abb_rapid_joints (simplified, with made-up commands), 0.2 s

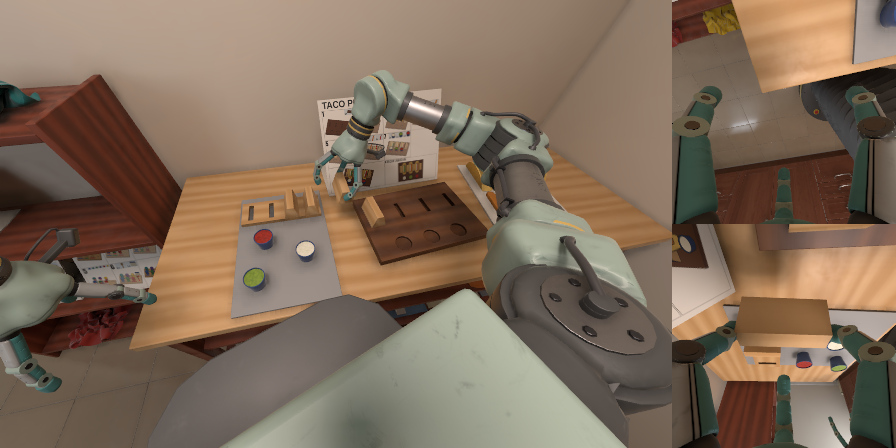R joints 80 56 -72 97 -111 98 54, 524 -269 141, 10 37 -92, -72 67 19, 91, tips 0 -59 147, 47 31 147, -40 23 146. L joints 100 58 -90 128 -118 114 -57, 380 261 168, 0 0 -100, 0 -100 0, 142, tips 0 82 147, 71 -41 147, -71 -41 147. Torso joints 374. Base. Head -29 50. Camera 93 -37 554, 56 -31 -77, -48 -88 0
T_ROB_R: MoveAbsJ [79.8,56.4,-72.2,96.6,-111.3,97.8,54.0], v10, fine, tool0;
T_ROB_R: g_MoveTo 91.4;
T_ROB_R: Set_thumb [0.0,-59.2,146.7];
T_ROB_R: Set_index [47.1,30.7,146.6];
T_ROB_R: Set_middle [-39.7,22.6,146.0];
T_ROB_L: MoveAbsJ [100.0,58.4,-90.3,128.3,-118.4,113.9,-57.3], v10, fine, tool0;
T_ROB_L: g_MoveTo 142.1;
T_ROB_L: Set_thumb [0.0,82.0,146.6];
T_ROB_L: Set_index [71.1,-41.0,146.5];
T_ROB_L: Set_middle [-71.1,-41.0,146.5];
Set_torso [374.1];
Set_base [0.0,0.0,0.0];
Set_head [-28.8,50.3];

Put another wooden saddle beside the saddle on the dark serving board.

T_ROB_R: MoveAbsJ [78.8,65.1,-71.9,98.7,-108.3,98.5,46.3], v300, fine, tool0;
T_ROB_R: g_MoveTo 76.9;
T_ROB_R: Set_thumb [0.0,-52.9,146.7];
T_ROB_R: Set_index [39.6,22.5,146.4];
T_ROB_R: Set_middle [-39.4,22.4,145.9];
Set_base [0.0,-0.1,0.0];
